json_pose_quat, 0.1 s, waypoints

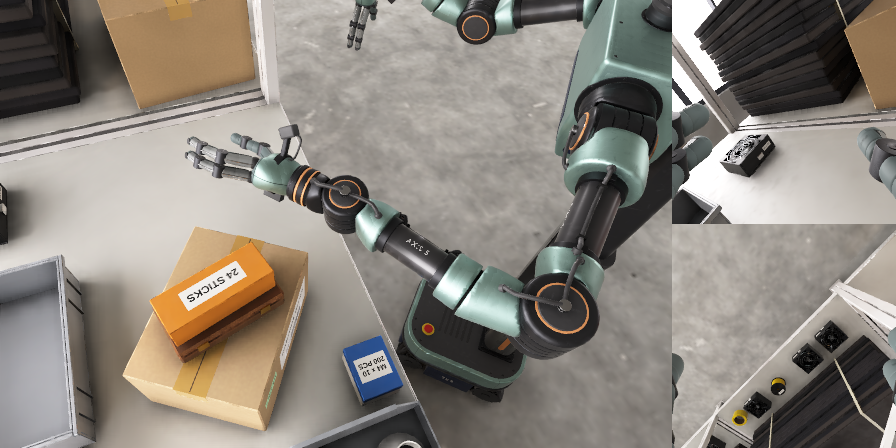R 657 -237 1162, 0 0 -100, 0 100 0, 126, tips 0 -75 146, 12 74 147, -12 74 147. L 649 483 1385, 100 -10 -1, -9 -84 -53, 95, tips 0 57 146, 12 -55 147, -12 -55 147. Camera 292 900 1958, 18 -52 -83, -91 -40 5
{"right": {"position": [0.657, -0.237, 1.162], "rotation": [0.001, 0.000, -1.000, 0.001], "gripper": 0.126, "thumb": [0.000, -0.075, 0.146], "index": [0.012, 0.074, 0.147], "middle": [-0.012, 0.074, 0.147]}, "left": {"position": [0.649, 0.483, 1.385], "rotation": [0.160, -0.674, 0.230, -0.683], "gripper": 0.095, "thumb": [0.000, 0.057, 0.146], "index": [0.012, -0.055, 0.147], "middle": [-0.012, -0.055, 0.147]}}

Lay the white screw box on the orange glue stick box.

{"left": {"position": [0.639, 0.439, 1.384], "rotation": [0.234, -0.596, 0.430, -0.637], "index": [0.012, -0.056, 0.147], "middle": [-0.012, -0.056, 0.147]}}
